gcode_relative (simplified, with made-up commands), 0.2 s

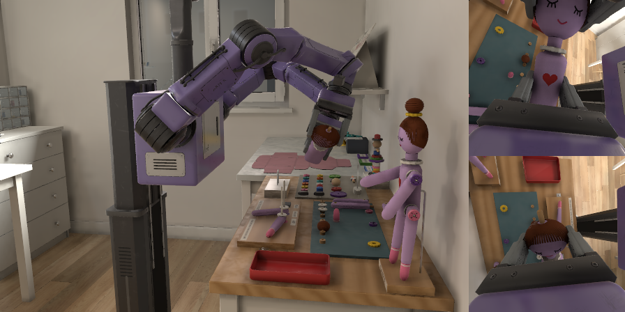R 454 -30 263, -25 -39 -88, -95 -6 30, 73. L 430 62 207, -23 -73 -65, -93 -2 36, 51. Base. Camera 451 -1228 438, -20 96 -19, 98 20 -2

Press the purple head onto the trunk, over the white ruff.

T1 G91 G1 X0.3 Y-0.6 Z0.5 A0.0 B0.0 C0.0 S63.7
T2 G91 G1 X0.0 Y0.0 Z0.0 A0.0 B0.0 C0.0 S40.8
